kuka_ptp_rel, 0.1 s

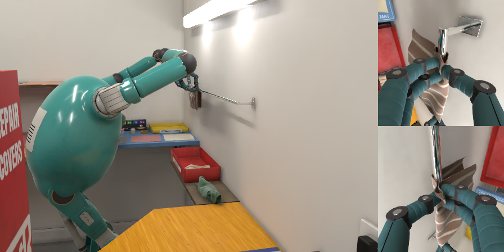R joints 133 45 -75 100 -111 92 97, 582 -6 1132, 72 -3 -70, -67 23 -70, 0, tips 0 -7 143, 12 8 145, -12 8 145. L joints 100 69 -40 93 -93 74 24, 644 177 1133, 58 -42 -70, 68 -23 70, 0, tips 0 8 145, 12 -11 147, -12 -5 145. Torso joints 410. Base. Camera -395 -1638 1276, 49 85 -18, 87 -50 0

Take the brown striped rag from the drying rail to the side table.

R: PTP_REL {A1 0.05, A2 -0.04, A3 0.03, A4 0.04, A5 0.04, A6 0.08, A7 0.07}
R: SET_middle({middle_x 0.0, middle_y -0.9, middle_z 0.1})
L: PTP_REL {A1 -0.04, A2 0.08, A3 0.03, A4 0.11, A5 0.04, A6 0.01, A7 0.04}
